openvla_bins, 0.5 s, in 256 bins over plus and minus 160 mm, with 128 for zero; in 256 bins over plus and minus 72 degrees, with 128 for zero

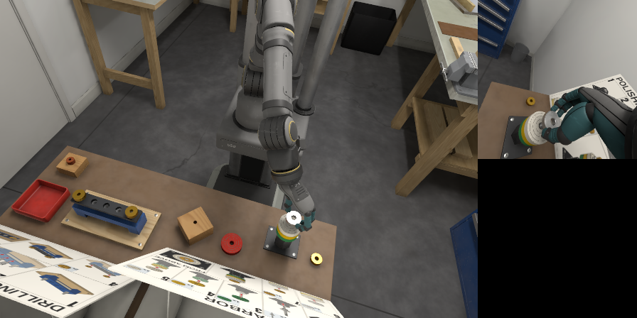R 130 134 680, -9 63 77, 56 67 -49, 30, tips 13 17 105, 20 59 105, 5 60 105. Base. Camera 740, 9 -64 -77

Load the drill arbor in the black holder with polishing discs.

126 136 141 128 128 128 48 128 128 128 128 128 128 128 128 128 128 128 128
